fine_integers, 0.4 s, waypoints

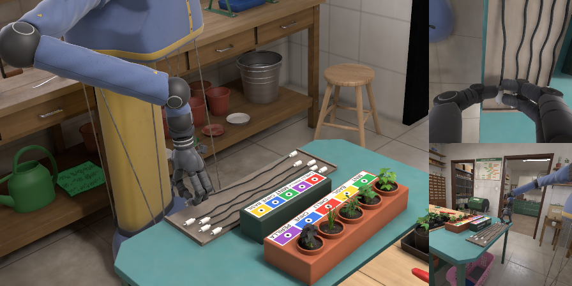R 552 -560 827, 12 -7 -99, 96 -26 13, 5, tips 0 -16 159, 15 10 160, -15 13 160. Base. Camera 1501 -1843 1878, -49 73 -47, 85 52 -7
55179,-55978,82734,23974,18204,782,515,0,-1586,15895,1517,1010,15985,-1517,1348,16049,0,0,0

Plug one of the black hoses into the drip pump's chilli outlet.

56358,-54751,85690,24397,17466,1979,0,0,-978,15578,1517,638,15797,-1517,811,15823,-3,20,2
